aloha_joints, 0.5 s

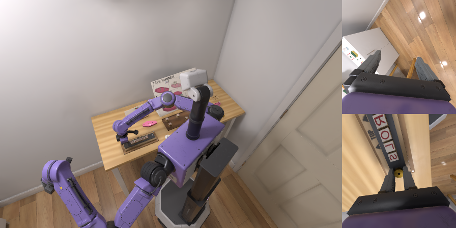R joints 98 -18 63 60 -44 -81 33, 458 161 50, 0 0 -100, -89 46 0, 25. L joints 144 111 71 115 -57 -145 166, 358 588 286, 26 31 -91, -88 -32 -36, 94. Torso joints 752. Base. Camera -181 445 1142, 42 -50 -76, -73 -68 4
[2.514, 1.938, 1.233, 2.016, -0.989, -2.525, 2.900, 1.00, 1.703, -0.317, 1.093, 1.049, -0.774, -1.420, 0.574, 0.26, 0.752, 0.000, 0.000, 0.000]

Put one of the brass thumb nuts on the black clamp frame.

[2.515, 1.936, 1.231, 2.013, -0.990, -2.523, 2.899, 1.00, 1.784, -0.368, 0.972, 1.040, -0.632, -1.330, 1.727, 0.00, 0.752, 0.000, 0.000, 0.000]
